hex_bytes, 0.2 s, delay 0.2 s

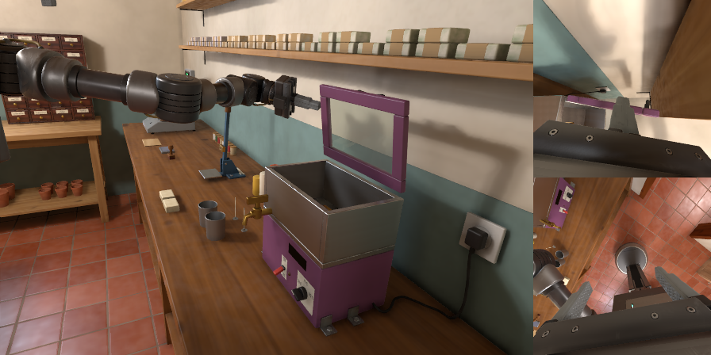R -351 -59 518, 0 100 0, -35 0 -94, 110. L 143 151 967, 88 15 -45, -2 -93 -36, 0. Camera 592, 1 36 93, 100 -3 0

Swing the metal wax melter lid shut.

8008008008008008000007DE80E8D87F98137FEFFF
